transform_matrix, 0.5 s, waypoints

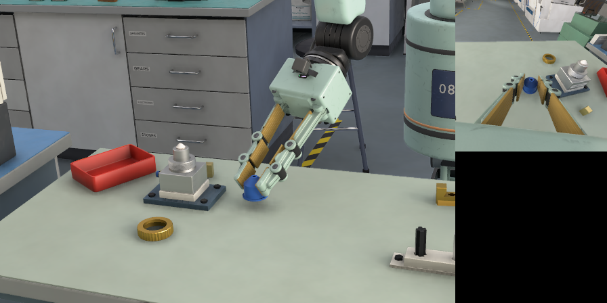R 767 -276 54, 78 -28 -56, -34 -94 0, 37. Camera 1909 165 608, -85 -37 -38, -37 93 -6
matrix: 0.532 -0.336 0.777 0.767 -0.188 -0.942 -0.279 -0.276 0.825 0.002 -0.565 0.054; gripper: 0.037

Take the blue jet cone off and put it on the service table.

matrix: 0.537 -0.335 0.774 0.767 -0.190 -0.942 -0.277 -0.276 0.822 0.002 -0.570 0.034; gripper: 0.034
